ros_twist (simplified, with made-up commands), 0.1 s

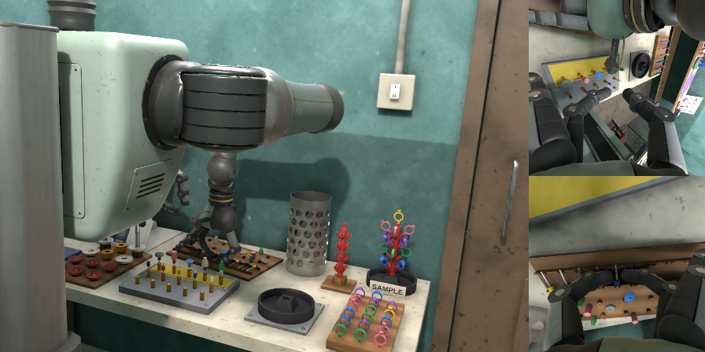R 520 -1 16, 1 4 -100, 17 98 4, 11, tips 0 -15 128, 23 103 129, 0 14 130, -23 102 130. L 410 44 181, 1 -64 -77, -8 -77 64, 16, tips 0 17 145, 23 -101 130, 0 -16 146, -23 -103 129. Base. Camera -531 -540 500, 91 36 -22, 38 -92 5

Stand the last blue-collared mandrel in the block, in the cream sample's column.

right_twist: {linear: {x: 0.000, y: 0.000, z: 0.000}, angular: {x: 0.00, y: 0.00, z: 0.00}}
right_gripper: {position: 0.010}
right_thumb: {thumb_x: 0.000, thumb_y: 0.009, thumb_z: -0.003}
right_index: {index_x: 0.000, index_y: 0.000, index_z: 0.000}
right_middle: {middle_x: 0.000, middle_y: -0.015, middle_z: -0.003}
right_ring: {ring_x: 0.000, ring_y: 0.000, ring_z: 0.000}
left_twist: {linear: {x: 0.000, y: 0.000, z: 0.000}, angular: {x: 0.00, y: 0.00, z: 0.00}}
left_gripper: {position: 0.015}
left_thumb: {thumb_x: 0.000, thumb_y: 0.000, thumb_z: 0.000}
left_index: {index_x: 0.000, index_y: 0.000, index_z: 0.000}
left_middle: {middle_x: 0.000, middle_y: 0.000, middle_z: 0.000}
left_ring: {ring_x: 0.000, ring_y: 0.000, ring_z: 0.000}
cmd_vel: {linear: {x: 0.000, y: 0.000}, angular: {z: 0.00}}
